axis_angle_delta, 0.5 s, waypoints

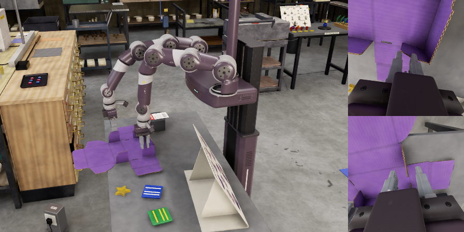R 546 -195 99, -8 0 -100, 5 -100 0, 40. L 413 19 78, 1 -1 -100, -100 -5 -1, 19. Base. Camera 693 1549 1026, -25 -86 -45, -96 28 -1

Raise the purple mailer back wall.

right position: -0.1 -0.1 -1.2; rotation: 0.28 -0.96 0.01 0.7
left position: -0.1 0.1 -0.4; rotation: 0.92 -0.38 -0.02 0.1; gripper: 1.9
base: 0.0 0.0 0.0
